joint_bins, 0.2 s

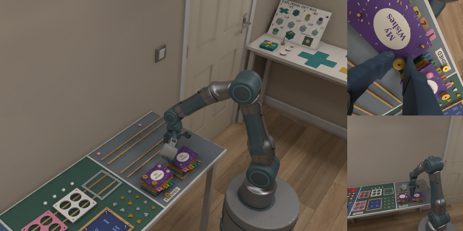R joints 7 14 121 9 48 -31, 450 -24 881, -4 12 -99, -30 95 13, 23. Torso joints 58. Base. Camera 90 1227 2148, 22 -76 -61, -95 -31 4

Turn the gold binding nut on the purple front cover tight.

129 124 134 134 114 210 57 128 128 128 128
